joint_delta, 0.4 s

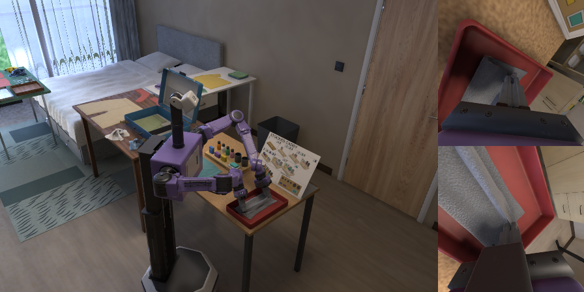R joints 94 -12 62 89 -71 -103 98, 414 66 860, 36 -33 -87, 51 -71 48, 4. L joints 113 54 37 113 -109 -36 -19, 530 234 861, 45 -19 -87, 86 -16 48, 5. Torso joints 775. Base. Camera 714 -1452 2207, -25 82 -51, 96 29 1

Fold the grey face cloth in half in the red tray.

R521491507513522480525498 L526540492534482494500495 B500500500
